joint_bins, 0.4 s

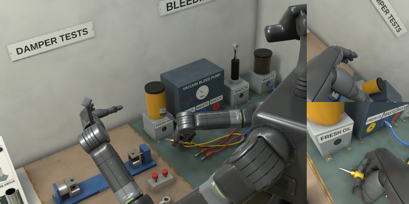R joints 36 17 -51 80 1 -93 128, 541 -166 41, 34 20 -92, 21 -97 -13, 2, tips 16 35 105, 19 59 108, 6 45 63, -10 42 56, -22 41 51. L joints 38 25 -9 95 68 -61 66, 589 141 387, 14 -97 -17, -96 -18 21, 96, tips 15 12 123, 21 -106 124, 4 -106 125, -13 -107 122, -28 -104 102. Torso joints 397. Base. Camera -274 889 1124, 55 -63 -54, -79 -61 -8

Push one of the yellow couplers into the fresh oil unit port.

138 104 149 89 121 109 165 0 129 128 127 128 128 128 128 128 128 128 128 128 128 128 128 128 128 128 128 128 128 128 255 128 128 128 128 128 128 128 128 128 128 128 128 128 128 128 128 128 128 128
